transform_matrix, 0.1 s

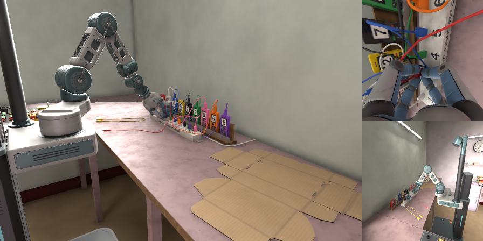R 602 195 54, 67 2 -74, -54 70 -46, 8, tips 0 -19 155, 9 0 152, 0 8 152, -20 0 156. Base. Camera -42 -921 416, 54 79 -30, 83 -56 1
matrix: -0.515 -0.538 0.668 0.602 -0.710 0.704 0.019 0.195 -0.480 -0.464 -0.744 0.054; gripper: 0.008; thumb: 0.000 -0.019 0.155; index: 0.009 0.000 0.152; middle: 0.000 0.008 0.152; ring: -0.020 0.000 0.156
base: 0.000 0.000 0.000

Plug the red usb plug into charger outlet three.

matrix: -0.522 -0.544 0.657 0.601 -0.710 0.704 0.020 0.195 -0.473 -0.456 -0.754 0.049; gripper: 0.000; thumb: 0.000 0.014 0.132; index: -0.029 0.000 0.116; middle: 0.000 -0.029 0.116; ring: 0.028 0.000 0.114
